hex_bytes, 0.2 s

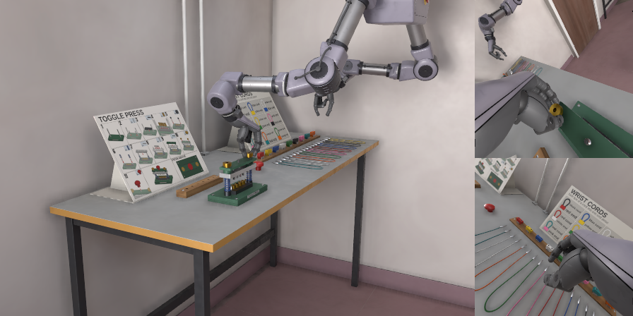R 377 313 2210, -3 99 -13, -97 0 25, 13, tips 15 27 125, 22 67 126, 5 43 74, -11 40 66, -27 38 59. L 38 365 1637, -1 100 1, -80 0 -60, 20, tips 15 -29 124, 22 -64 125, 5 -63 124, -12 -43 56, -28 -40 51. Base. Camera 496, 0 23 97, 100 0 0

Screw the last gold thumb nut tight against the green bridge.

800800800800800800DC580080080080080080080080080080080080080080080080080080080D801890F2B800800800800800800800800800800800800800800800800800800
